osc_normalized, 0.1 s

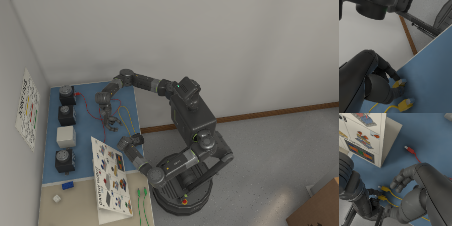R 424 -172 193, -62 43 -66, 71 -6 -70, 32, tips 15 23 124, 23 70 125, 6 70 125, -10 40 66, -22 40 60. L 334 -120 19, 2 -50 -87, 100 -2 4, 3, tips 15 -34 125, 16 -60 126, 6 -44 74, -10 -40 66, -21 -39 59. Base. Camera 606 848 1652, -28 -54 -79, -90 43 3

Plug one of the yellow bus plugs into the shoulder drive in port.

[0.000, 0.000, 0.000, 0.000, 0.000, 0.000, 0.33, 0.000, 0.000, 0.000, 0.000, 0.000, 0.000, 0.000, 0.000, 0.000, 0.000, 0.000, 0.000, 0.000, 0.000, 0.000, 0.000, 0.003, 0.019, 0.000, 0.000, 0.000, 1.00, 0.006, -0.045, -0.021, 0.009, 0.046, -0.020, 0.001, 0.000, -0.011, 0.001, 0.001, -0.012, 0.003, 0.000, -0.010, 0.000, 0.000, 0.000]
